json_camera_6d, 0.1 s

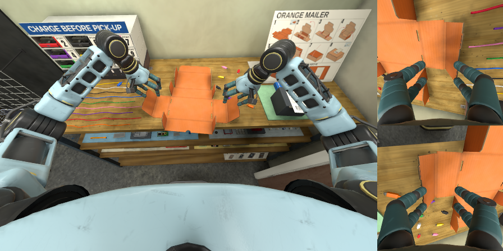R 190 -115 547, -23 33 92, -97 -15 -19, 51, tips 18 -32 131, 19 35 131, -19 36 131, -19 -36 131. L -167 -154 567, 25 36 90, -96 0 27, 52, tips 19 33 131, 19 -35 131, -19 -35 131, -19 36 131. Base. Camera 1353, 0 -48 -88
{"right": {"position": [0.190, -0.115, 0.547], "rotation": [-0.075, 0.932, -0.354, -0.970, -0.150, -0.190], "gripper": 0.051, "thumb": [0.018, -0.032, 0.131], "index": [0.019, 0.035, 0.131], "middle": [-0.019, 0.036, 0.131], "ring": [-0.019, -0.036, 0.131]}, "left": {"position": [-0.167, -0.154, 0.567], "rotation": [-0.094, 0.934, -0.345, -0.964, 0.002, 0.267], "gripper": 0.052, "thumb": [0.019, 0.033, 0.131], "index": [0.019, -0.035, 0.131], "middle": [-0.019, -0.035, 0.131], "ring": [-0.019, 0.036, 0.131]}, "base": [0.000, 0.000, 0.000]}

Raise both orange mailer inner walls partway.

{"right": {"position": [0.195, -0.116, 0.546], "rotation": [-0.084, 0.932, -0.352, -0.977, -0.147, -0.156], "gripper": 0.046, "thumb": [0.019, -0.027, 0.131], "index": [0.019, 0.035, 0.131], "middle": [-0.019, 0.036, 0.131], "ring": [-0.019, -0.036, 0.131]}, "left": {"position": [-0.171, -0.154, 0.567], "rotation": [-0.085, 0.933, -0.349, -0.972, -0.001, 0.234], "gripper": 0.046, "thumb": [0.019, 0.027, 0.130], "index": [0.019, -0.035, 0.131], "middle": [-0.019, -0.036, 0.131], "ring": [-0.019, 0.036, 0.131]}, "base": [0.000, 0.000, 0.000]}
